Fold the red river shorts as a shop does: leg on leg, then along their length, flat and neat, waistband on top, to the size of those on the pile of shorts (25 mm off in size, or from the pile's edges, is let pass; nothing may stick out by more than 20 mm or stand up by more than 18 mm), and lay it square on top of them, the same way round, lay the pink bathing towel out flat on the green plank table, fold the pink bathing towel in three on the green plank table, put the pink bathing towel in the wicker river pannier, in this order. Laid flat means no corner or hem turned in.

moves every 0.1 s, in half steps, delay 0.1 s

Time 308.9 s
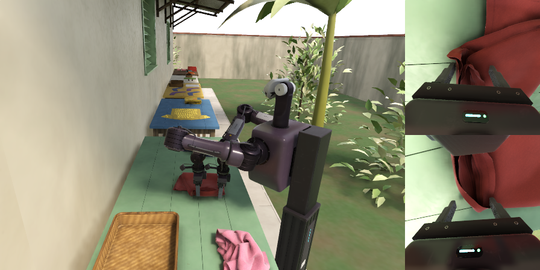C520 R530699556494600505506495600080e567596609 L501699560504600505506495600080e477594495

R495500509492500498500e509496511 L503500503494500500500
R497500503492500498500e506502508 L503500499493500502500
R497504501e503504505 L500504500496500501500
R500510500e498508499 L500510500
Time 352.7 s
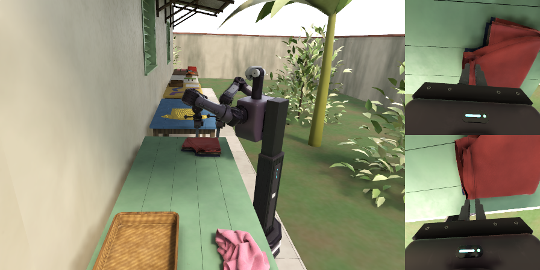C520 R535668697493600500499500600012e577576756 L496668695500600500499500600013e486578625

R511524518 L513524519
R512530521499500497500 L515528520498498499500
R513532519499498496500 L515530520
R513532517 L511532516
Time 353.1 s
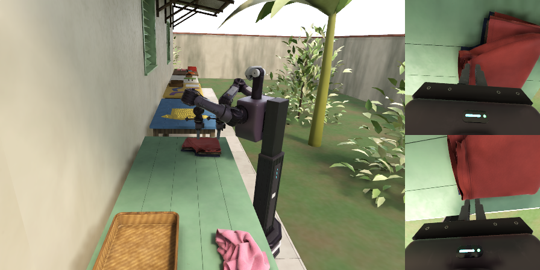C520 R537674701496600499499501600012e578579759 L498674699500600499498501600013e485579631

R510532514499500497500 L511532512499500502500
R510532509499500496500 L511532510497500501500
R508534509499500497503 L510534509
R506534506499500497500 L506534506
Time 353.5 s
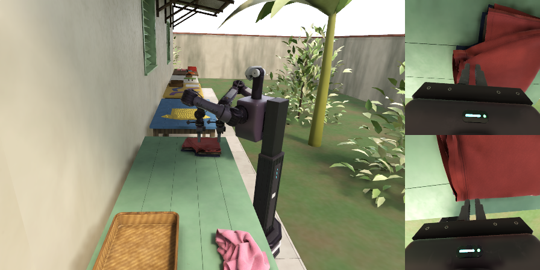C520 R538681704499600498498501600012e577583761 L500681702500600498498502600013e484581637

R505534504e490514497 L503534503e498512518
R503534499 L502534501
R503534499500498500500 L504534499
R502534501 L504532499
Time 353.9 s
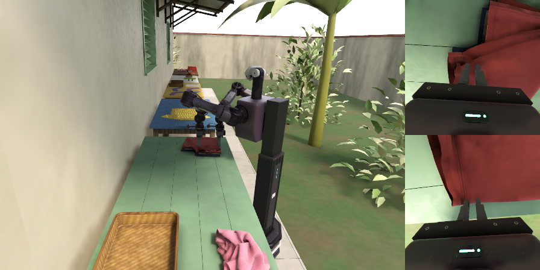C520 R539689704500600498498502600015e576587761 L501690703500600498498502600013e483584641

R502532501 L502530501
R504522501 L502522501
R504514499500500500497 L503514499
R504508499500502500509 Le497514503
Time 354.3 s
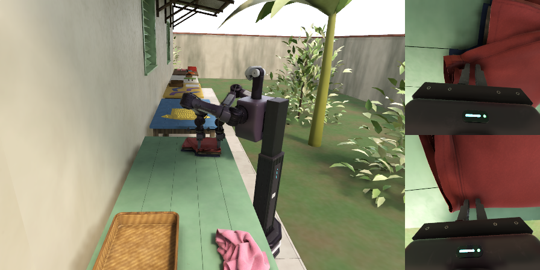C520 R539695705500600498497502600015e574591761 L501695703500600498498502600012e482588643

L503508499
hold
hold
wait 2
R504506501500500500506 L503508499498498499508
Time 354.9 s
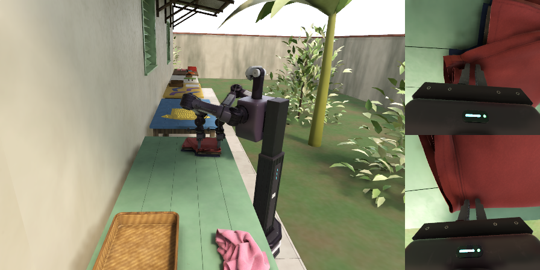C520 R539695704500600498498502600013e574591761 L501695703500600499498501600012e482589643

hold
L503508499498500499500
L503508499
R503506499501498498508 L503508499498500499508
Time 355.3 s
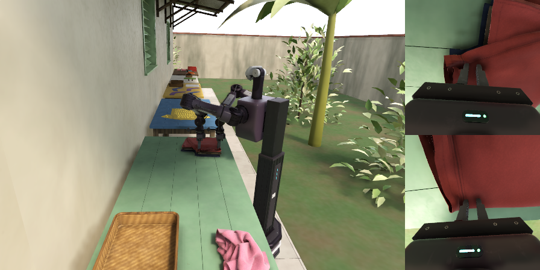C520 R539695704499600498498502600018e574591761 L501695703500600498498502600017e482589643

R503506497 L503508497
R502508494500500500508 L501508496500500500508
R502508492 L502508494
R503506490498500499508 L502508494500500500508
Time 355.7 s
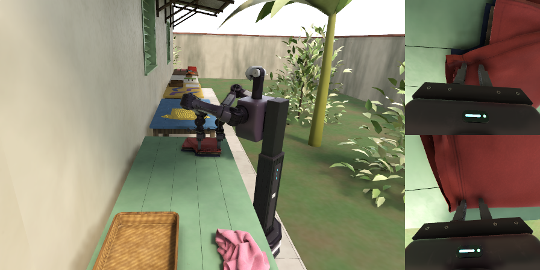C520 R539695704499600498497502600029e573591761 L501695702500600498498502600029e482589642

R503508490 L502508494
R502508492500500500507 L502508494498500499509
R503506490 L502508492
R503508490498500499508 L502508494500500500508
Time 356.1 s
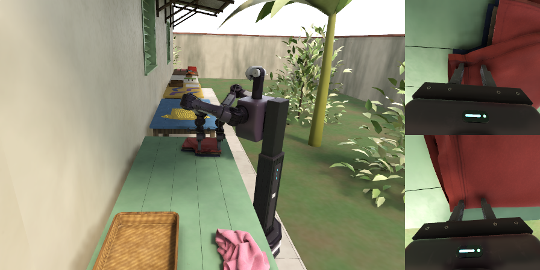C520 R539695703499600498498502600041e573592760 L501695701500600498498502600041e481589641

R504508489 L502508492
R503506490501500498507 L502508494498500499507
R503506490 L502508492
R502506492498500499506 L502508494498500499508
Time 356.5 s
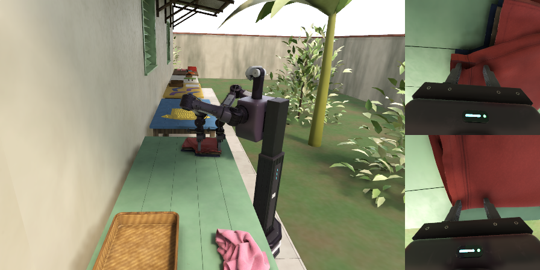C520 R539695701500600499498501600054e572592759 L501695699500600498498502600052e481589639

R503506490 L502508492e497510497
R504506493 L502508494e495518496
R502506492 L502508492e495518496
R503506490 L502508492e496514499
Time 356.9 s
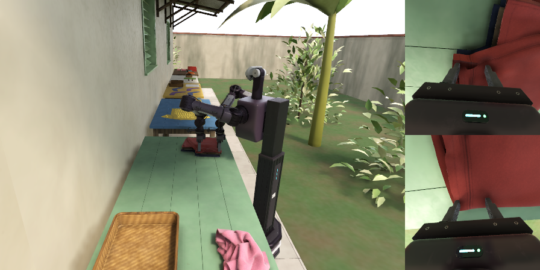C520 R539695700500600499498501600060e571592758 L501695698500600499498501600060e481591637

hold
hold
hold
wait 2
R504498495 L502500494
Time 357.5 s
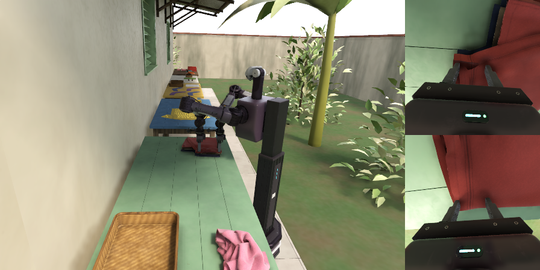C520 R539695699500600499498501600060e571592757 L501695698500600499498501600060e480592636

R504488495 L502490494
R503474497e508482502 L503476497
R503462499 L504462499
R504458499 L504456499
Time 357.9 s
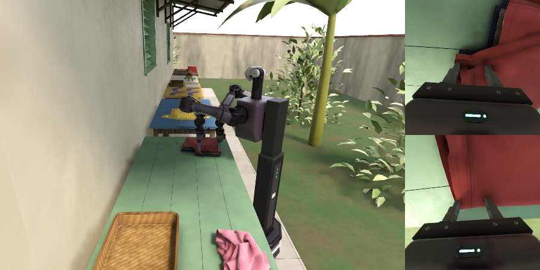C520 R539693699500600498498502600060e572590757 L500693697501600498498502600060e481591635

R504458499500500500497 L504456501500500500497
R501460503501500503500 L501460503
R498464506501500503494 L496464505500502500494
R498466512501502503500 L494466513502502501500
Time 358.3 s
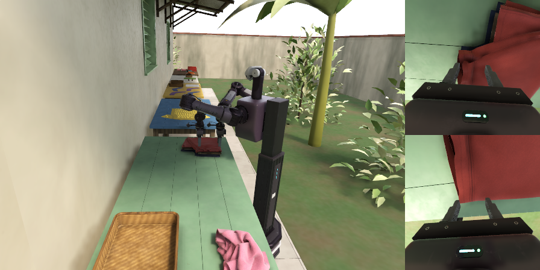C520 R539683699499600498498502600060e574585759 L501683697500600498497502600060e482587633

R497466516501502503496 L492466518502500501494
R495468522501500504500 L488466525
R493470527501500504497 L484468530500502500497
R489472532e523480512 L481472534e506480527
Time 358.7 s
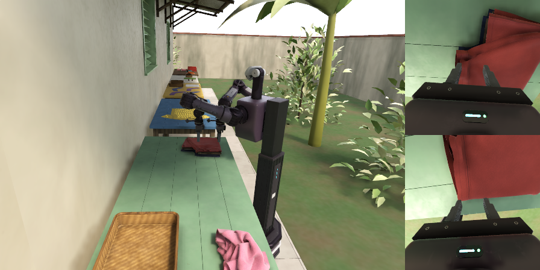C520 R537676702497600499498501600051e578581761 L498676701500600499498501600051e483584633

R489474534501502503497 L479474537e511472531
R489478534501502504500 L477476539502500501500e510478533
R491482535501500504500 L479482537502500501496e507488530
R493486527501500503500 L484486530
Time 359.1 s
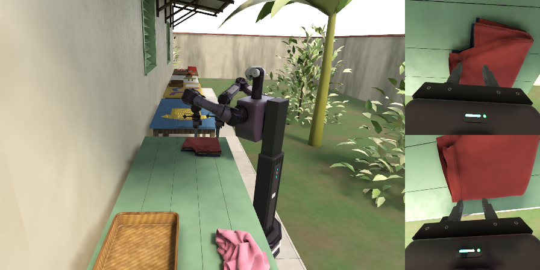C520 R534670710494600499499501600045e583577764 L493670709501600499499501600048e485579639

R496492518 L489490520
R499496508 L495496509
hold
R503498499
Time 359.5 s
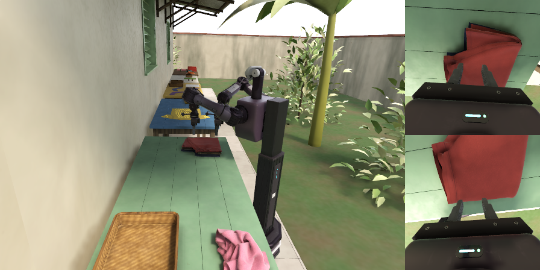C520 R533668714493600500499500600045e586576766 L490668714501600500499500600044e486578643

L504498499
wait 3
L504498501
hold
hold
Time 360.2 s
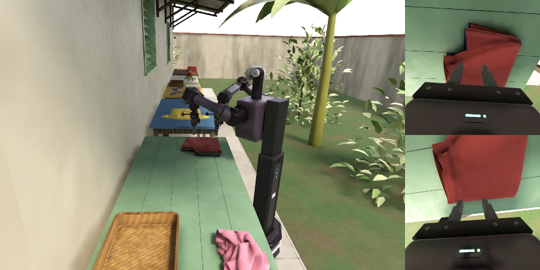C520 R533668714493600500499500600045e586576766 L490668714500600500499500600044e486578643

hold
L504502493
L509504484500500500495
L513508473
L516512465501500503490
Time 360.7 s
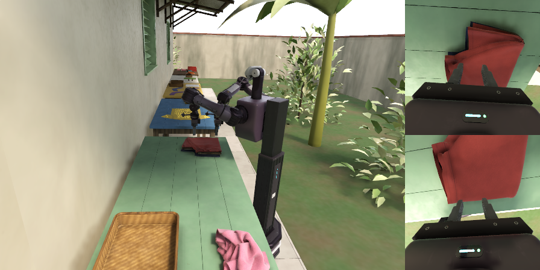C520 R533668714493600500499500600045e586576766 L491669712501600500499500600044e485579642

L517516459
L517518459500500500494
L517522461
L516524465498498499495
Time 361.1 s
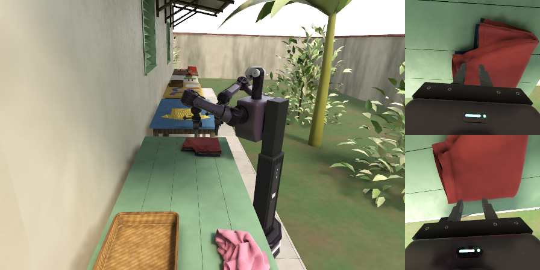C520 R533668714493600500499500600045e586576766 L494673703500600501499499600030e484581634

L514526469
L511526472500500500496
L510528476
L509528478500500500495e498510493
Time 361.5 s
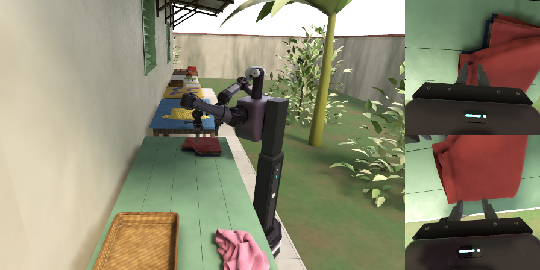C520 R533668714493600500499500600045e586576766 L496679697500600500498500600021e483585629

L507530484
L506530487
L503532490
L502534492
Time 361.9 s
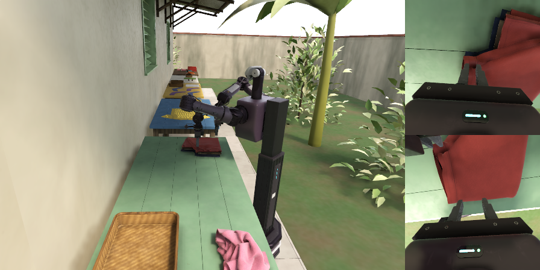C520 R533668714493600500499500600045e586576766 L497687693500600500498500600016e482588627

L502536494500498500500
L503534497
L503526497
L503516499
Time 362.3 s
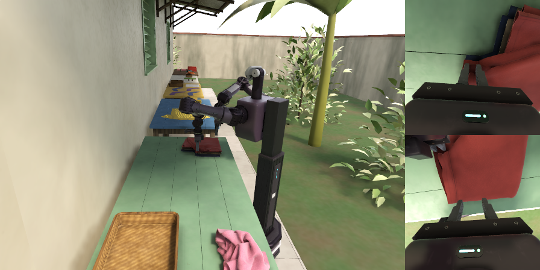C520 R533668714493600500499500600045e586576766 L497694692500600500498500600016e481592628

L502508501
hold
L503504499
hold
hold
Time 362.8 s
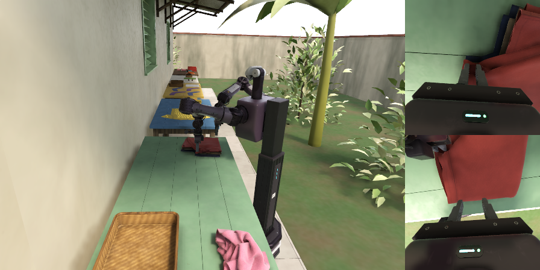C520 R533668714493600500499500600045e586576766 L497695692500600500498500600015e481592628

hold
L503496499500500500503
L503484499500500500504
L502468501
L499456502
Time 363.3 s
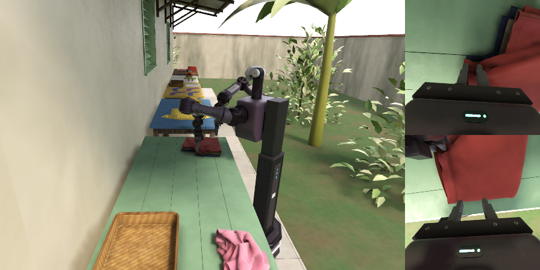C520 R533668714493600500499500600045e586577766 L497693692500600500498500600019e481592628

L497462503
L495476509500502500505
L488490517498504499500
L482496528499504502500
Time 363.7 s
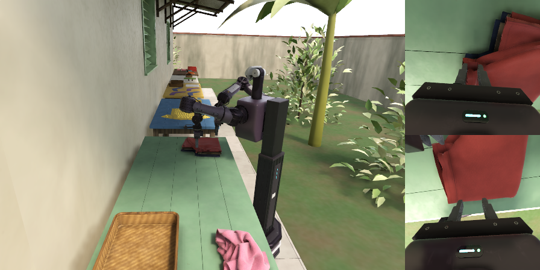C520 R533668714493600500499500600045e586576766 L496687693500600501499499600024e482589626

L477500537499504502500
L473500544500504500505
L469500549500504500500
L468498553500506500503
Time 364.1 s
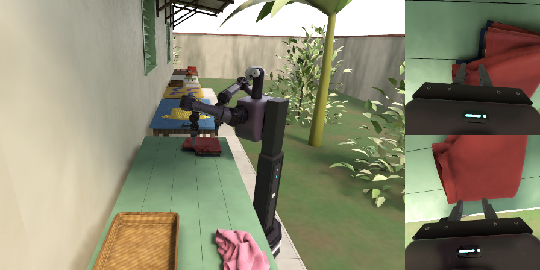C520 R533668714493600500499500600045e586576766 L489687702500600500502500600029e481589633

L468500553
L469500549502504501503
L472500539502506501500e507498544
L475502532
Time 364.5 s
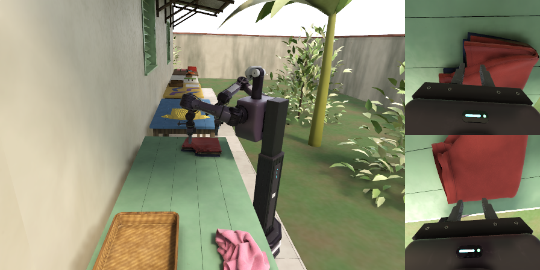C520 R533668714493600500499500600045e586576766 L482687714501600500506500600035e482589644

L481504521499504502500
L486510510
L490524505
L495536503502500501500
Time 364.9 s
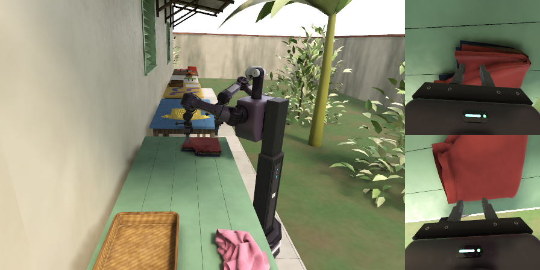C520 R533668714493600500499500600045e586576766 L477689718500600500508500600035e483589650

L497532501
L500522500
L502510501
hold
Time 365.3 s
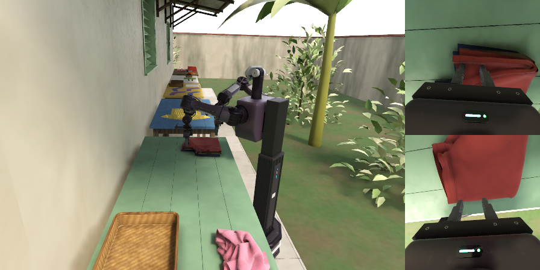C520 R533668714493600500499500600045e586576766 L476695718500600500508500600035e482593651

hold
hold
L500504500
L498504499
L496504501
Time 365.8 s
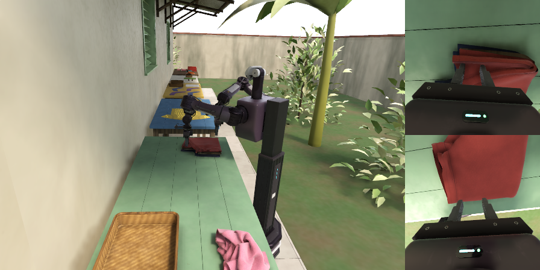C520 R533668714493600500499500600045e586576766 L476695718500600500508500600035e482593651

L492504499
L490504499
L490506499
L490506499
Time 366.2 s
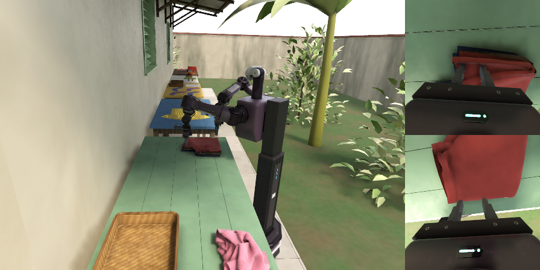C520 R533668714493600500499500600045e586576766 L475695718500600500508500600035e482593651

L488504498
L488506498
L488506498
hold
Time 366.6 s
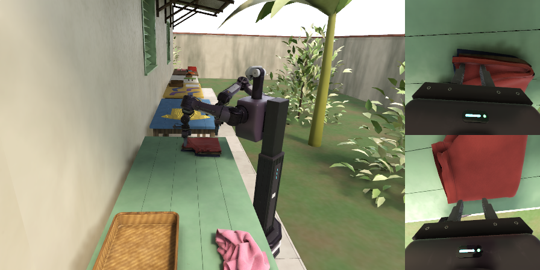C520 R533668714493600500499500600045e586576766 L473695719501600500508500600035e482593652

L492506498
hold
hold
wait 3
R501504509 L499500497
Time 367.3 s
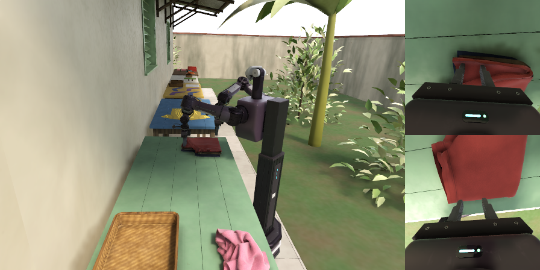C520 R533668714493600500499500600045e586576766 L472695719501600500508500600035e482593652

R503510518501500498497 L499494497
R505514529 L499486497
R507518538501500498500 L501474498
R509522543501498496500 L504468501
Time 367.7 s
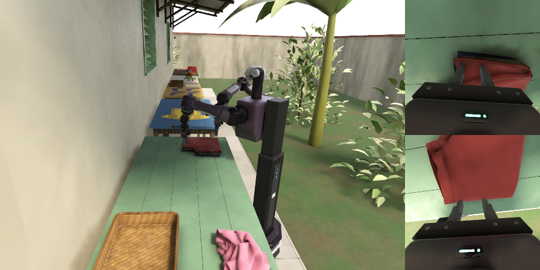C520 R533670718494600500499500600045e587577768 L471694718500600500508500600035e482593651

R510524545499498496495 L506470502
R508522545499500496500 L506476502
R507520542501500496500 L504480506
R507518536501498496500 L504488506
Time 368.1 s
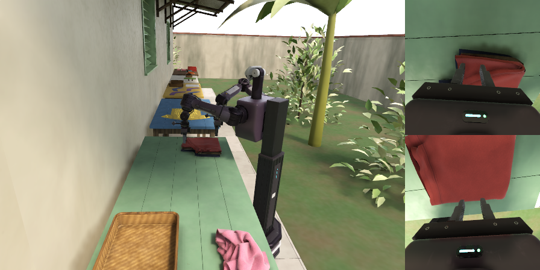C520 R534676728497600500498500600037e590580772 L472688719500600500508500600035e482590650

R508516534 L505494510500498500497
R508514532501500498500e510502508 L509496524
R508512532 L515498538500498500500e514500549
R507510532 L519498552500496500495
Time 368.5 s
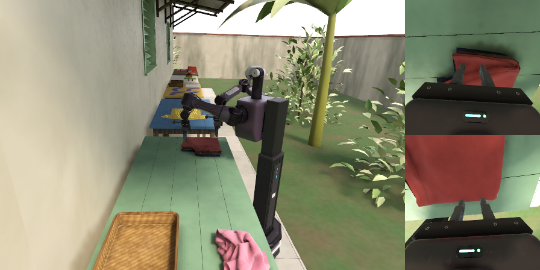C520 R536680736500600500498500600037e593582774 L472687722500600500507500600035e483590653

R507508530 L518498561499496502500
R506508527 L521498564500496500500
R507510523 L521498566500496500496
R506512519 L519498559
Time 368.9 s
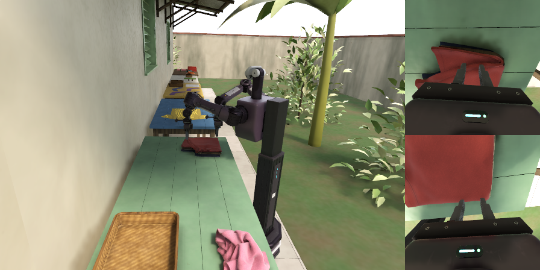C520 R536682743500600500498500600037e596582777 L476686735500600500504500600030e488590666

R505514516 L517500550502498501500
R503518511 L512502535502496501500
R502524507 L508508521
R501534504 L505524512
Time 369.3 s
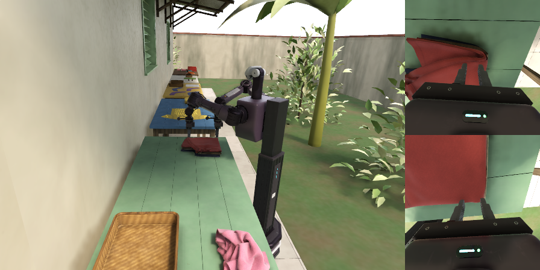C520 R537685747500600500498500600037e597584778 L479687747500600500502500600026e493593676

R501540503 L502536507500500500497
R500534500 L503534503
R500522500499500502497 L503524499
R503512499 L501512496
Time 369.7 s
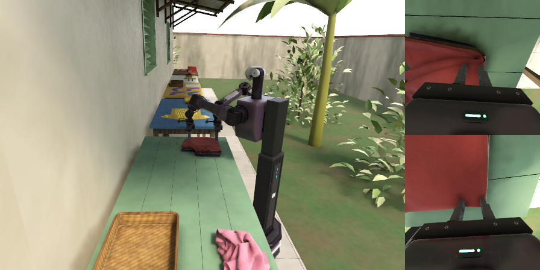C520 R537693748500600500498500600037e595589779 L480694749500600500502500600023e495597680

Re495500496
L501504498
hold
hold
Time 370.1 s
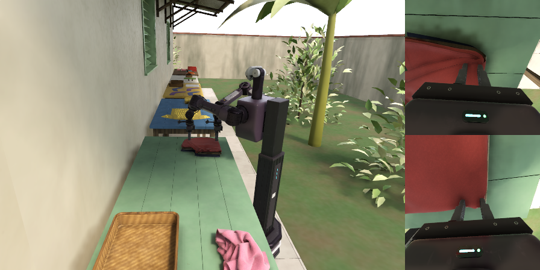C520 R537694748499600501498499600034e595589778 L480694749500600500502500600023e495598680

hold
R504500499499500497503 L501496498500500500503
R505490497499500497504 L501486498500500500504
R501474496 L501470496
R502458494500500500507 L504456493500500500504
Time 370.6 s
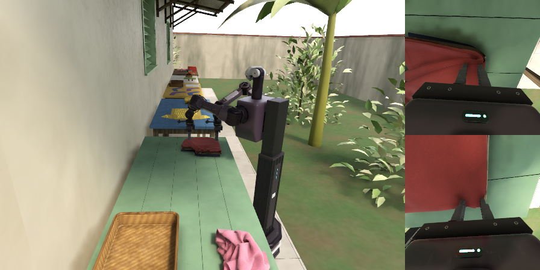C520 R537693748500600501498499600034e595588778 L480693749500600500502500600027e495598680

R502450492 L505448491
R501450492499500502505 L506450489500500500508e504470495
R499454491 L506454487
R496458486499500502506 L507456485500498500507
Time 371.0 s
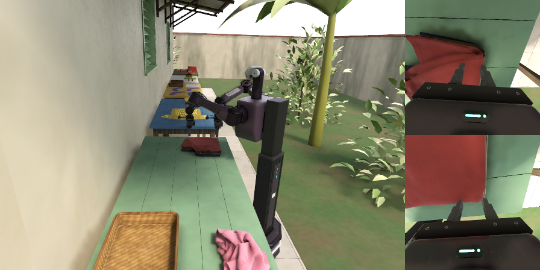C520 R537683747499600500498500600046e598583778 L480683748500600500501500600039e494591677

R494460479 L507458477
R492460474501502504506 L509460471500500500508
R489460469 L513460466
R488462465499500502505e489480482 L515462461500498500507e494470467
